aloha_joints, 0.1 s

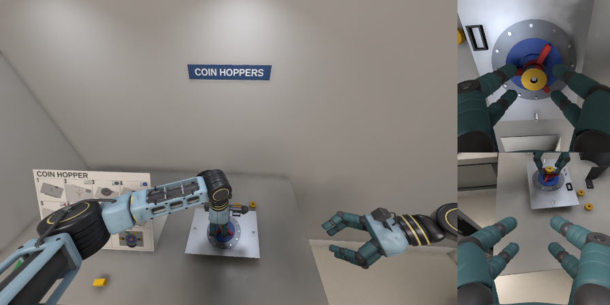R joints -46 42 52 130 112 -89 21, 286 -301 227, 20 76 -62, 97 -26 0, 38, tips 19 -27 131, 19 27 131, -19 27 131, -19 -27 131. L joints 67 15 -86 91 69 -87 62, 423 -15 96, 0 -2 -100, -97 24 0, 41, tips 19 29 131, 19 -27 131, -19 -30 131, -19 31 131. Torso joints 811. Base. Camera 136 -11 663, 77 -8 -63, -11 -99 0
[1.175, 0.259, -1.501, 1.584, 1.197, -1.520, 1.079, 0.36, 0.019, 0.029, 0.131, 0.019, -0.027, 0.131, -0.019, -0.030, 0.131, -0.019, 0.031, 0.131, -0.807, 0.727, 0.907, 2.274, 1.951, -1.559, 0.364, 0.34, 0.019, -0.027, 0.131, 0.019, 0.027, 0.131, -0.019, 0.027, 0.131, -0.019, -0.027, 0.131, 0.811, 0.000, 0.000, 0.000]

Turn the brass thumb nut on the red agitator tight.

[1.175, 0.252, -1.503, 1.584, 1.196, -1.524, 1.089, 0.40, 0.019, 0.029, 0.131, 0.019, -0.030, 0.131, -0.019, -0.028, 0.131, -0.019, 0.028, 0.131, -0.809, 0.722, 0.912, 2.270, 1.954, -1.565, 0.357, 0.34, 0.019, -0.026, 0.131, 0.019, 0.027, 0.131, -0.019, 0.028, 0.131, -0.019, -0.028, 0.130, 0.811, 0.000, 0.000, 0.000]
